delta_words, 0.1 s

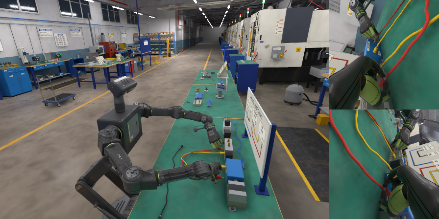R 245 712 798, 52 85 3, 23 -17 96, 2, tips 17 34 106, 19 58 108, 6 45 63, -10 43 56, -22 42 50. L 316 709 1053, 45 85 -27, 25 17 95, 4, tips 19 -33 107, 18 -58 107, 7 -45 62, -10 -43 56, -22 -42 51. Base. Camera 743, -2 36 93, 100 5 0

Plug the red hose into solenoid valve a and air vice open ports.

R right 8 up 1 near 2 tipaway 0 close 2t500505498i501493495m500500500r500500500l500500500 L right 8 up 1 near 2 tipaway 0 close 4t500494497i501506497m500500500r500501500l500500500 B500500500
